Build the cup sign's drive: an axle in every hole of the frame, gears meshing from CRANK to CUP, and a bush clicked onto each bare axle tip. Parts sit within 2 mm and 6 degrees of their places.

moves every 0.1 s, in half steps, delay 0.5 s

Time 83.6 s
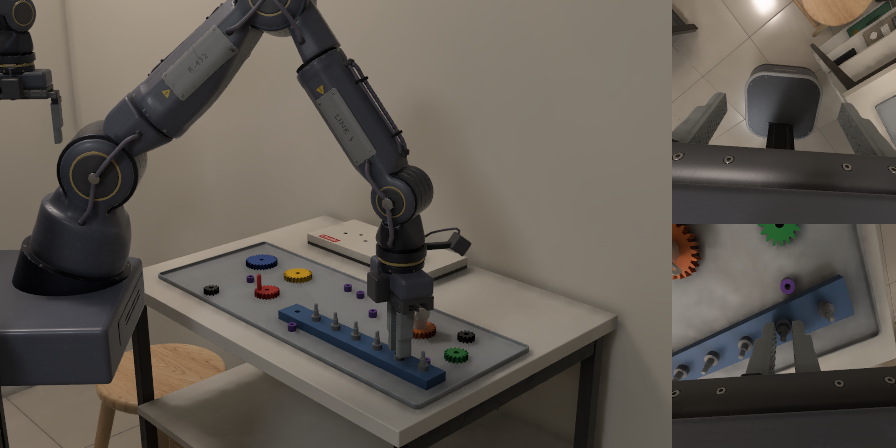C519 R521648537500600500536500407008e480527559 L358598651500600500600500502110e316508592

R504430534
R506446563
R510464591
R513484607
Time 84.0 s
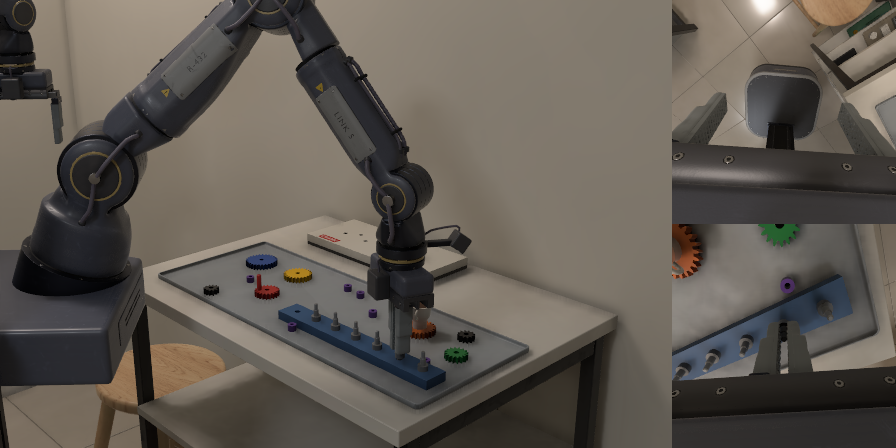C519 R521646537500600500537500407006e479526559 L358598651500600500600500502110e316508592

R514494612
R513498614
R514498612
R514500615
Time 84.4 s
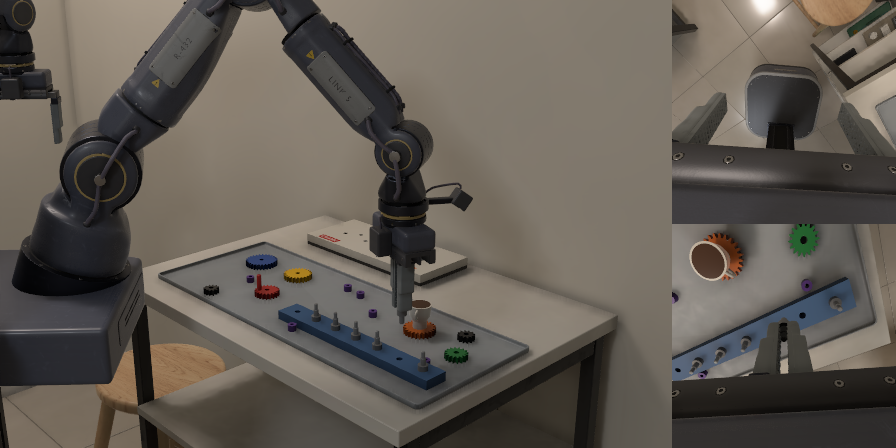C519 R523633549500600500536500407006e470518563 L357598650500600500600500502110e316508592

R514500612
R512498611
R513498614
R514498612
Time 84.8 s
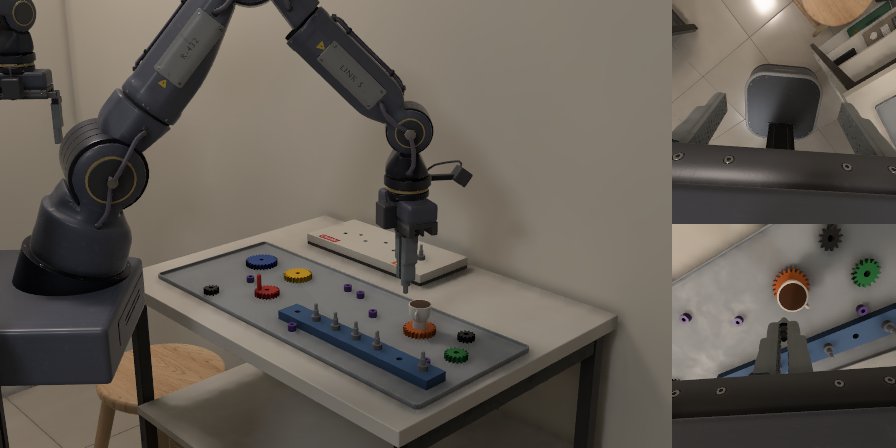C519 R526632570500600500536500407006e470518569 L358598651500600500600500502110e316508592

R514498612
R514498612
R514498612
R512502608
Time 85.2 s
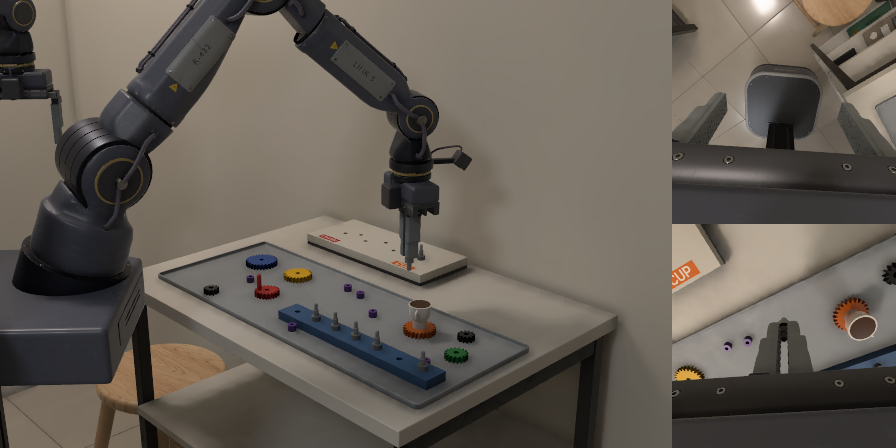C519 R529632594500600500536500407006e471522578 L358598651500600500600500502110e316508592

R512506605
R510516584
R506526558
R503524528
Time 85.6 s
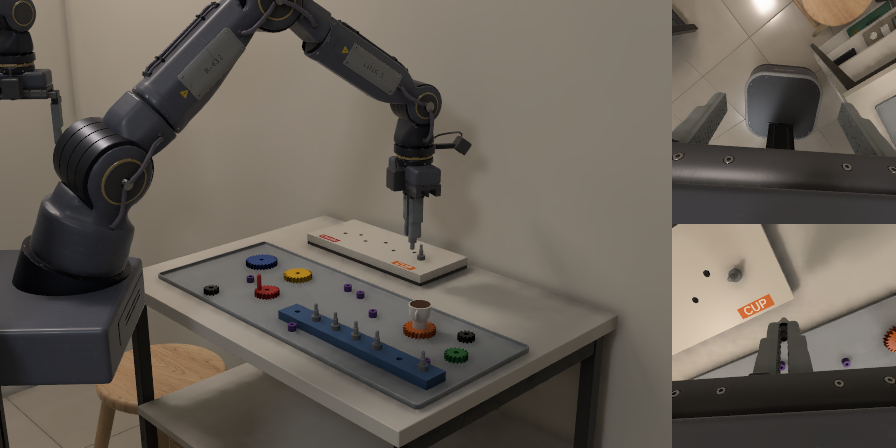C519 R533632618500600499536500407006e473529589 L358598651500600500600500502110e316508592

R500512510
hold
hold
hold
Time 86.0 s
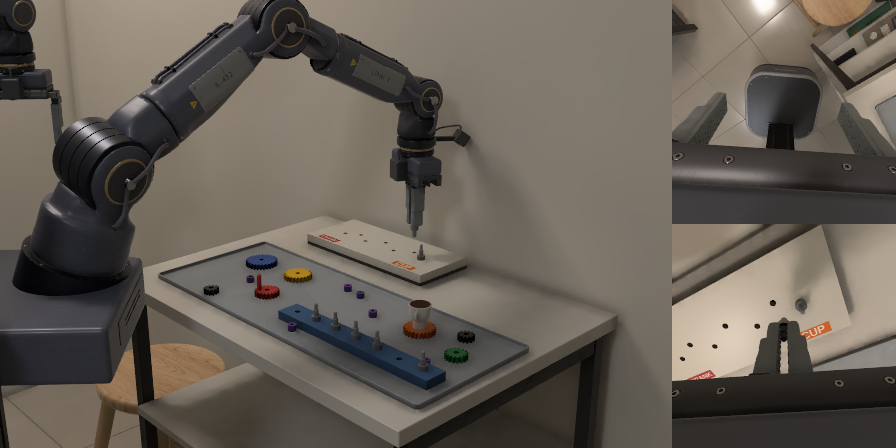C519 R535635638500600499537500407006e475541600 L358598651500600500600500502110e316508592

hold
hold
R500496497
hold
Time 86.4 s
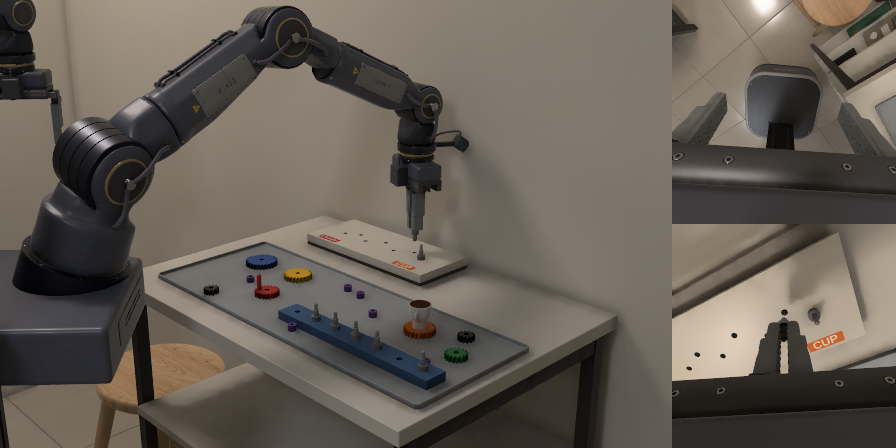C519 R536638641500600500536500407006e476545602 L358598650500600500600500502110e316508592

hold
R498498496
hold
R498500499
R498514499
R497528498
R497532498
R498528499500500500500
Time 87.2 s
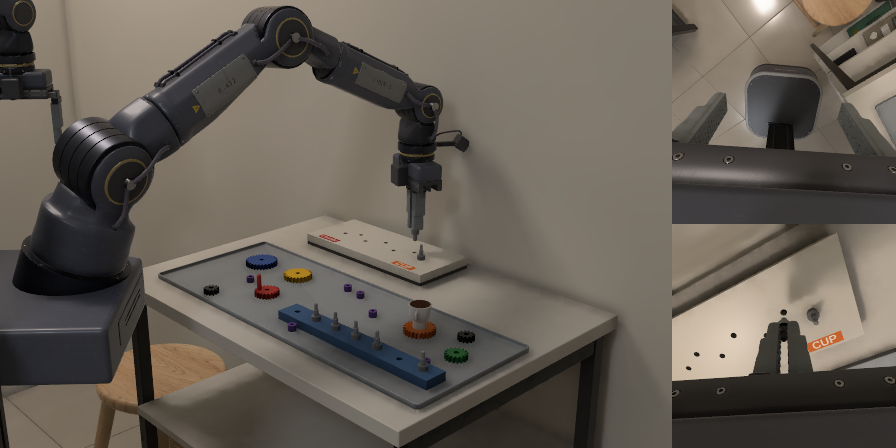C519 R536638641500600500537500407006e476545602 L358598651500600500600500502110e316508592

R498526499
R500522497
R500512497
hold
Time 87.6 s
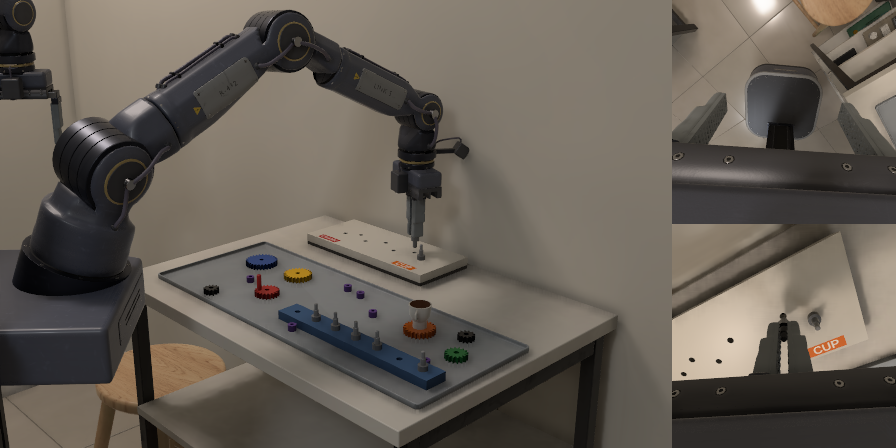C519 R536643641500600500536500407006e477547603 L358598651500600500600500502110e316508592

hold
hold
R498500496500500500514
hold
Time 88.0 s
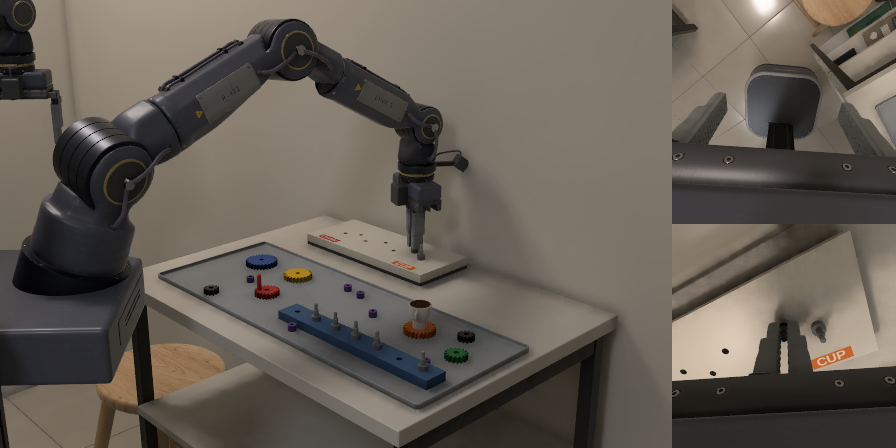C519 R536647641499600500536500407007e478550604 L358598651500600500600500502110e316508592

hold
R498500499
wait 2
R497482498
R497456498
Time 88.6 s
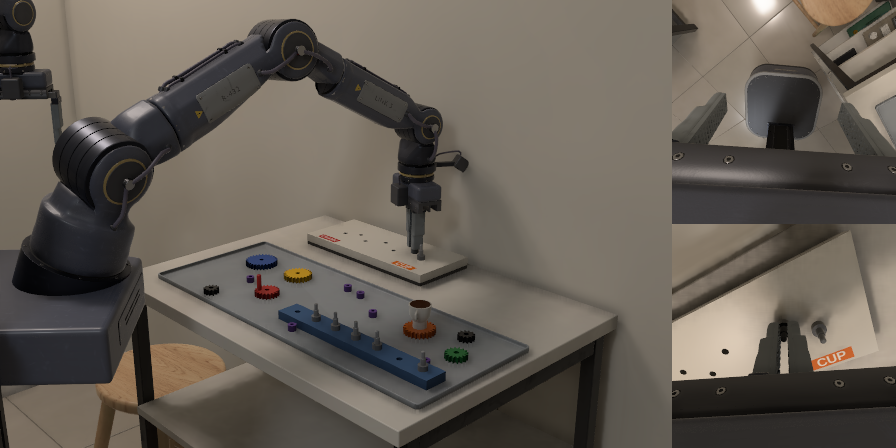C519 R536647641499600500536500407013e478550604 L358598651500600500600500502110e316508592

R495442481
R488452450
R481470420
R477484399
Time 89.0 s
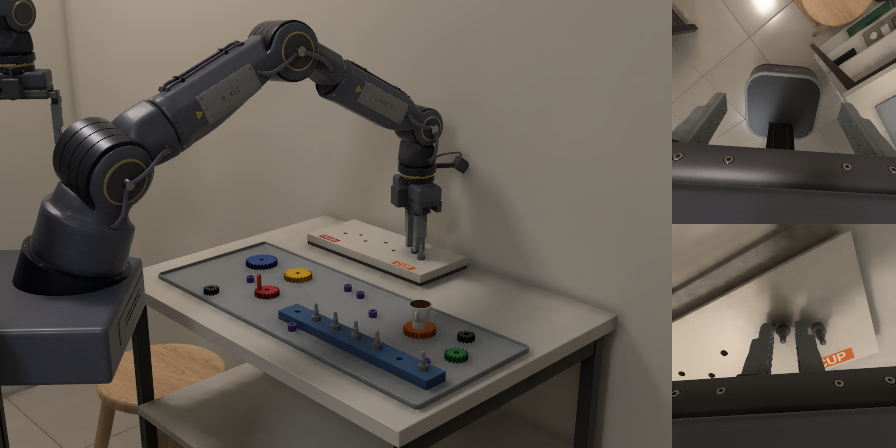C519 R536647641499600500536500407020e478550604 L358598651500600500600500502110e316508592

R473492388
R473496385
R473498388
R474498386
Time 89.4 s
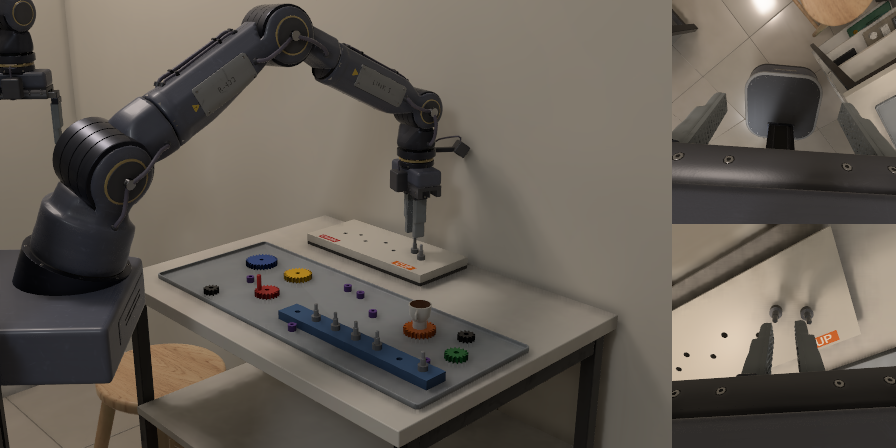C519 R535639636500600500537500407020e476542600 L358598651500600500600500502110e316508592

R473498385
R472498389
R473498385
R475496389
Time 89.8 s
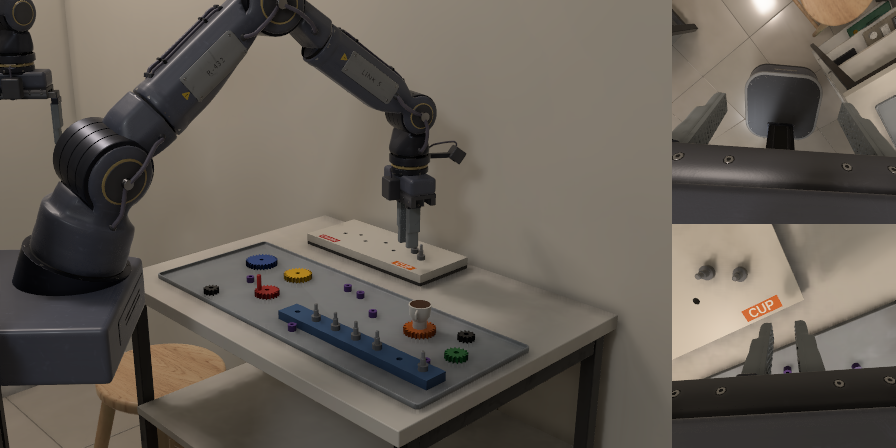C519 R529637612500600500536500407020e473528586 L358598650500600500600500502110e316508592

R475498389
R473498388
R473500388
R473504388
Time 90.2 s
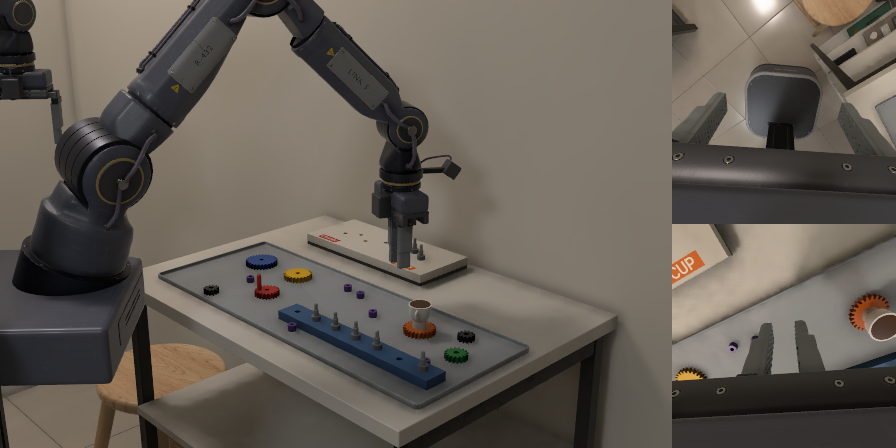C519 R524637588500600500536500407020e471521575 L358598651500600500600500502110e316508592

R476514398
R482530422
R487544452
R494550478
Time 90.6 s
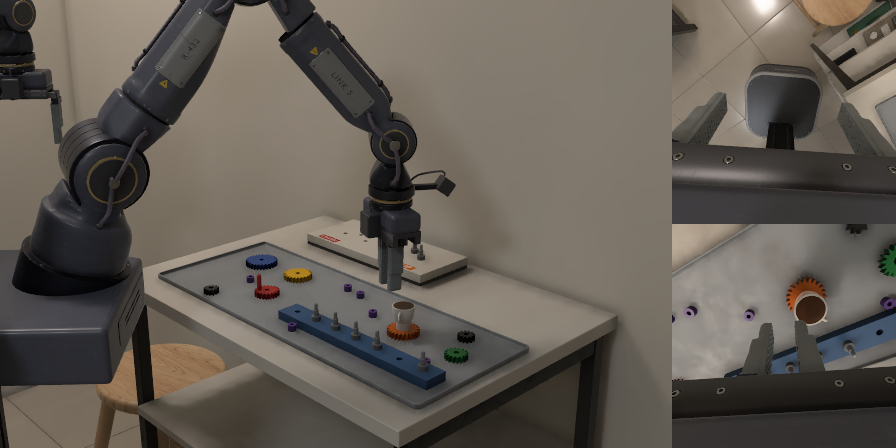C519 R519637568500600500537500407020e469518569 L358598651500600500600500502110e316508592

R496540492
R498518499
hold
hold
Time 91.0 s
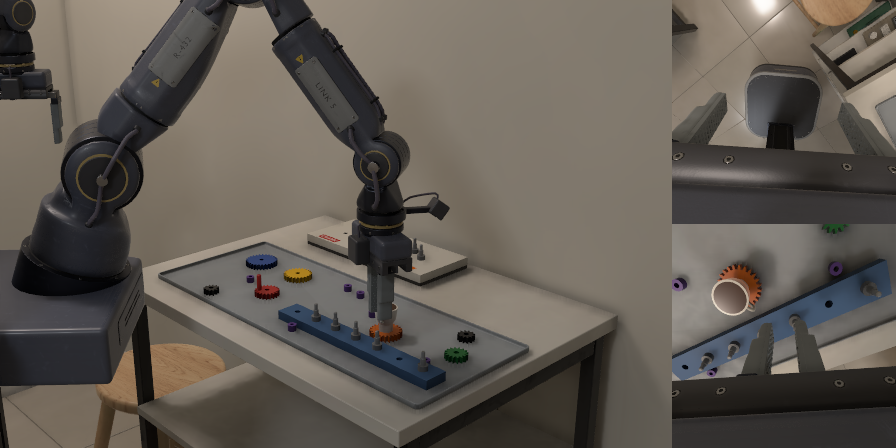C519 R514640548499600500536500407020e471518562 L357598650500600500600500502110e316508592

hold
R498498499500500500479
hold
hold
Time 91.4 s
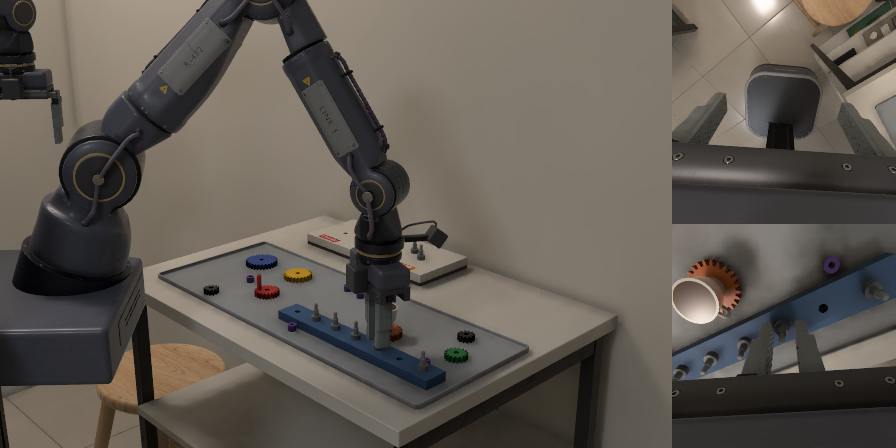C519 R514648545499600500536500407020e476523561 L358598651500600500600500502110e316508592

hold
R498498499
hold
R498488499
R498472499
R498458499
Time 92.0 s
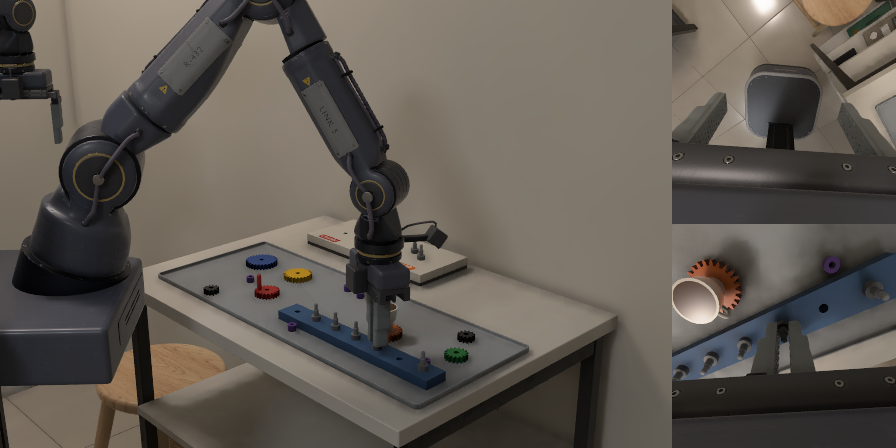C519 R514648545499600500536500407007e476523561 L358598651500600500600500502110e316508592

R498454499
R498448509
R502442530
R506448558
